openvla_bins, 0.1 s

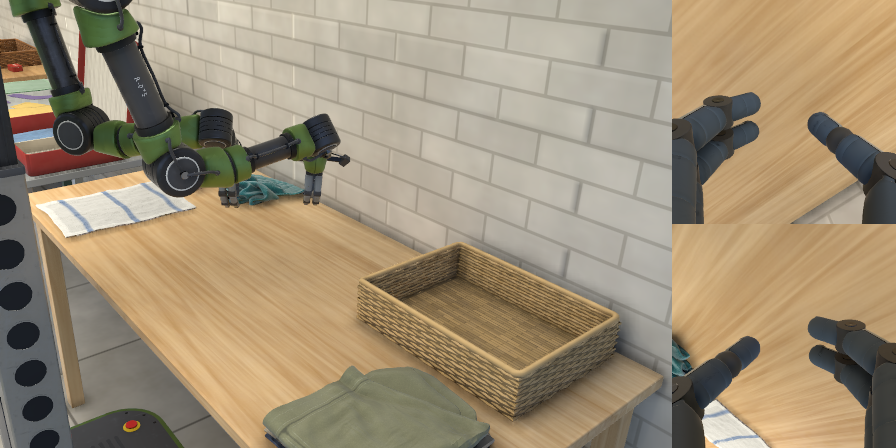R -64 -78 1684, -12 75 65, 4 66 -75, 35, tips 0 -26 145, 12 25 146, -12 26 146. L -255 -69 1652, 2 81 58, 8 -58 81, 34, tips 0 26 146, 12 -25 147, -12 -26 147. Base. Camera 777, 2 -91 -41

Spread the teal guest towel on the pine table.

128 128 128 128 128 128 70 128 128 128 128 128 128 128 128 128 128 128 128 128 128 128 70 128 128 128 128 128 128 128 128 128 137 147 128
